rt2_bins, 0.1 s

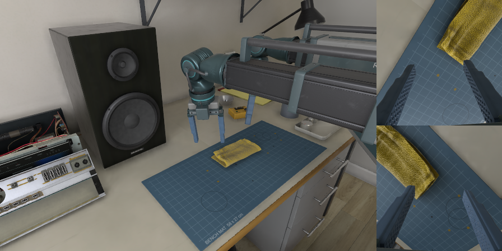R 413 -364 96, 7 17 -98, -5 -98 -17, 70. L 533 -208 95, -11 -14 -98, -99 2 11, 70. Camera 469 366 471, 19 -85 -50, -98 -20 -3

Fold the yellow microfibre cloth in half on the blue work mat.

1 128 128 128 128 128 128 32 128 128 128 128 128 128 33
